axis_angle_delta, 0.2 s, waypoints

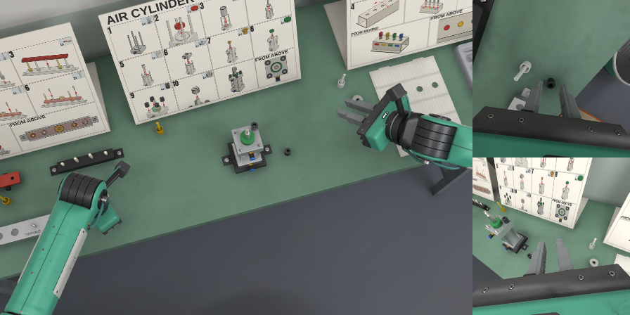R 683 -184 190, 67 48 -57, 58 -81 0, 19. L 643 375 39, 0 0 -100, -93 -38 0, 30. Camera 291 169 1373, 29 -8 -95, -28 -96 0

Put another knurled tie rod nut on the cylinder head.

right position: 0.0 0.0 0.0
left position: 0.0 0.0 -1.2; rotation: -0.22 -0.95 0.21 0.1
